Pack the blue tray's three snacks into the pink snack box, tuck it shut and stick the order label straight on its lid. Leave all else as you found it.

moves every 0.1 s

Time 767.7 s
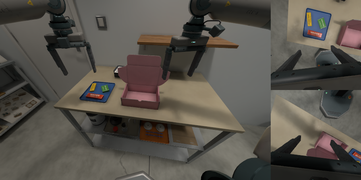C540 R550564348500600500402500479128e626510312 L429563356500600500598500521128e375509291

R500499499 L500499499
B500504496
B501513486
B502526471
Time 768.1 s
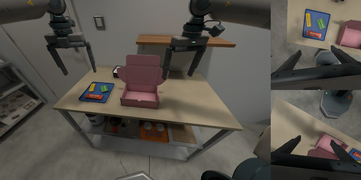C540 R550564348500600500402500479128e625510312 L428563356500600500598500521128e374509291

B503539458
R496498498 L496500498 B505549447
B506556440
B507560434
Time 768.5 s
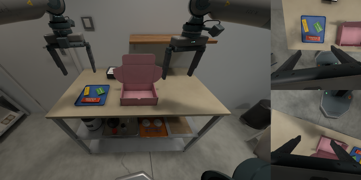C540 R550563348500600500402500479128e626510313 L428563356500600500598500521128e374509291

B507562432
B507560433
B506556438
B505549445
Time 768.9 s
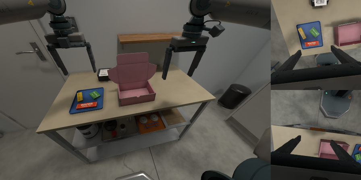C540 R550564348500600500402500479128e627510316 L429563356500600500598500521128e377509289

B504540455
B503529468
B501516482
hold
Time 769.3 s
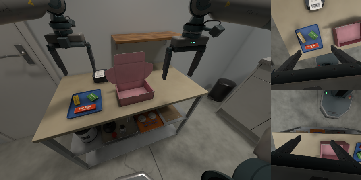C540 R550563348500600500402500479128e627510313 L429563356500600500598500521128e376509291

hold
hold
hold
hold
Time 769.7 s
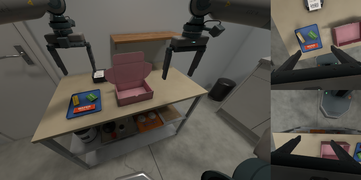C540 R550564348500600500402500479128e626510312 L429563356500600500598500521128e375509291

R496498505499504502460
R494497513498510504460
R489496526497519507460
R484495537495527510460
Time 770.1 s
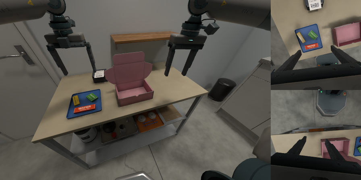C540 R548563353495600497400495492066e625510314 L429563356500600500598500521128e375509291

R480494548492534512460e483501517
R477493554490538514476e479501519 L499501499500500500460
R476492557488540514500e475501522 L498510501500500500460
R476492558486541513500e472504525 L496522504500498500460
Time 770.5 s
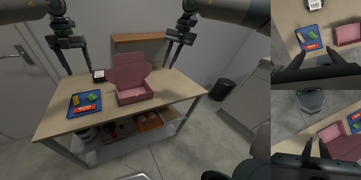C540 R541561370478597491408482535026e619511319 L428564356500600500598500521088e375509291

R476491559484541513500e467505528 L494540509500490500478
R475492560482540512500e462507530 L491556513500480500500
R475491560480540512500e457509532 L488568516500472500500
R475491558479538511500e452511534 L488572516501467499500
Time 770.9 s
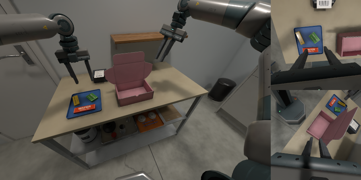C541 R533558390460590485436484575026e608512328 L426582361500600499591501542068e373516294

R477491553479534510500e450513532 L487573516501465499500
R480492546481529508500 L488571515501466500500
R485494534485522506500 L490562513500470500500
R490495523490515504500 L492549511500476500500
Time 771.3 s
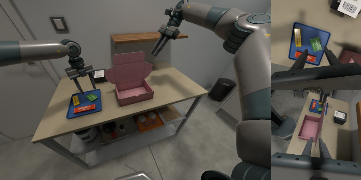C541 R527556404447582481463498593026e593516337 L422605366500600499570500572068e372526297

L495531506501485500500
R497497504498504501500
R499498500
hold
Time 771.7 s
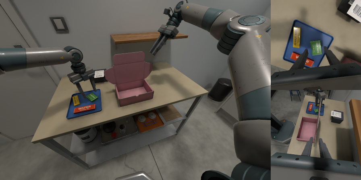C541 R526556407445581481468500595026e589517339 L421611367500600500563500578068e371530298

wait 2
L500499500
R500498497
R501498497
hold
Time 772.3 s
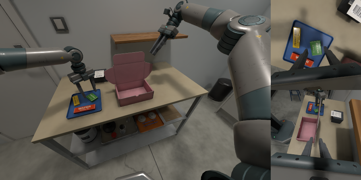C541 R526556407445581481468500595026e589517339 L421611367500600500563500578068e372530298

hold
hold
L500506499
L501513499
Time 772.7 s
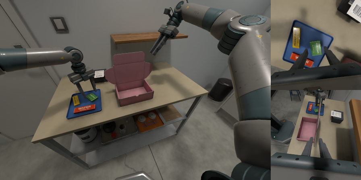C541 R527556406445581481468500595026e590517339 L421612367500600500563500578068e372530298

L501520498
L501523499
L501522499
L501518499
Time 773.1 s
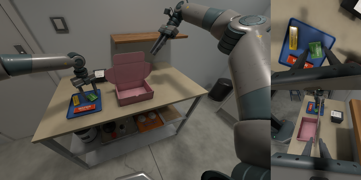C541 R527556406445581481468500595026e590517339 L422619367500600500563500578068e372534300

Le503505504
L500505498
hold
hold
hold
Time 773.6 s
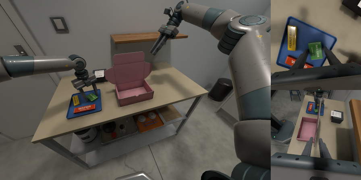C541 R527556406445581481468500595026e590517339 L422621367500600500563500578068e372535300

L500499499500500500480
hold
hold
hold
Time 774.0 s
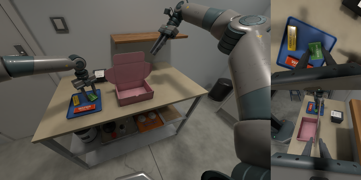C541 R527556406445581481468500595026e590517339 L422621367500600500563500578050e372535300

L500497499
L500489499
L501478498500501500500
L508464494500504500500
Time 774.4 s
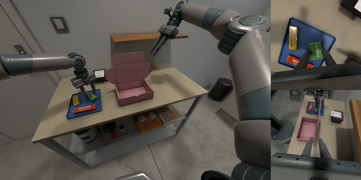C541 R527556406445581481468500595026e590517339 L422617367500600500563500578050e372534299

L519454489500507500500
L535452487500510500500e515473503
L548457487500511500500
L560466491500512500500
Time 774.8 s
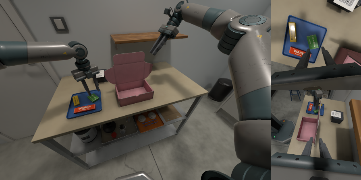C540 R527556406445581481468500595026e590517339 L433603364500600500571499570048e375526300

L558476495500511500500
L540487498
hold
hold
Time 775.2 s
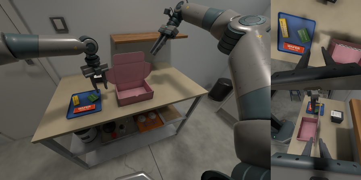C541 R527556406445581481468500595026e589517339 L446599363500600500576500564048e383522304

hold
hold
hold
L491500499500499500520
L481502499500497500500
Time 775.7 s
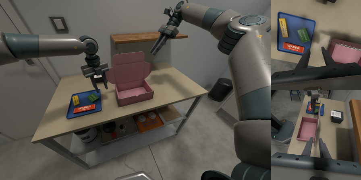C541 R527556406445581481468500595026e590517339 L446599363500600500576500564048e383522304

L468508501500495500500
L458515505500492500500
L452523510500491500500
L451528513500490500500
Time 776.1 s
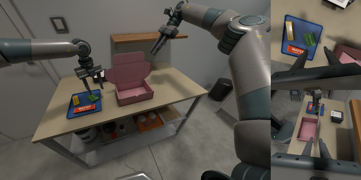C541 R527556407445581481468500595026e590517339 L434603365500600500571500570068e377526301

L458526512500492500500
L467520510500493500500e491513497
L480512506
hold
